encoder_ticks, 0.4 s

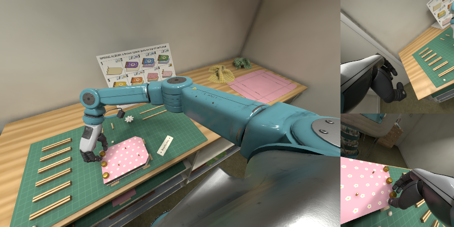R joints 83 6 -87 60 113 -73 -77, 478 43 58, 0 1 -100, -56 83 1, 24, tips 16 27 125, 24 66 125, 7 66 125. L joints 59 109 -19 123 104 -77 27, 362 417 355, 0 0 -100, -100 0 0, 13, tips 17 -27 107, 17 -67 108, 6 -44 74. Torso joints 285. Base. Head -37 47. Camera 141 -48 519, 54 -41 -73, -60 -80 0
2998,2119,1062,2735,3332,1218,1171,24,16,27,125,24,66,125,7,66,125,2722,3290,1837,3453,3229,1173,2350,13,17,-27,107,17,-67,108,6,-44,74,285,0,0,2048,1628,2583

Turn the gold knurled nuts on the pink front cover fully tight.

2998,2120,1060,2734,3329,1220,1173,15,16,33,125,24,61,125,7,61,125,2723,3290,1836,3452,3229,1173,2350,13,17,-27,107,18,-67,108,6,-44,74,285,0,0,2048,1628,2583
